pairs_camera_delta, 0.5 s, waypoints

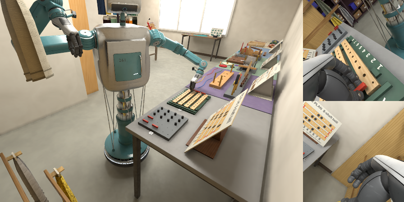R -333 -211 658, -4 86 50, 72 37 -59, 33, tips 15 23 124, 24 71 125, 6 70 125. L 364 -106 1335, -3 86 50, 61 -38 70, 5, tips 15 -35 124, 24 -56 125, 6 -56 126. Base. Camera 595, 4 -86 -50

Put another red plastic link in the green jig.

R: position x=+0 y=+0 z=+0 rotation rx=-0.1 ry=+0.0 rz=+0.0 grip=-1 thumb thumb_x=+0 thumb_y=+0 thumb_z=+0 | L: position x=+0 y=+3 z=+2 grip=-5 thumb thumb_x=+1 thumb_y=-11 thumb_z=-3 index index_x=-1 index_y=+5 index_z=-2 middle middle_x=+0 middle_y=+5 middle_z=-2 | base forward=+0 left=+0 turn_left=+0.0
